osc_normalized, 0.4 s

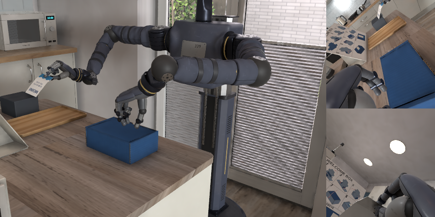R 526 -484 1023, 94 -15 -31, 31 0 95, 0, tips 15 42 123, 17 52 125, 6 43 64, -10 41 57, -22 41 52. L 636 141 1003, 1 -8 -100, -17 98 -8, 25, tips 15 -27 124, 24 -67 126, 7 -67 125, -10 -40 66, -22 -39 60. Base. Camera 1328 833 1379, -73 -60 -32, -64 77 2

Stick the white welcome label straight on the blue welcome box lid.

[0.030, 0.600, 0.058, 0.000, 0.000, 0.000, 1.00, 0.000, 0.000, 0.000, 0.000, 0.000, 0.000, 0.000, 0.007, -0.002, 0.000, 0.013, -0.009, -0.002, 0.006, -0.004, 0.000, 0.000, 0.000, 0.000, 0.000, 0.000, 0.47, 0.000, 0.000, 0.000, 0.000, 0.000, 0.000, 0.000, 0.000, 0.000, 0.000, 0.000, 0.000, 0.000, 0.000, 0.000, 0.000, 0.000, 0.000]
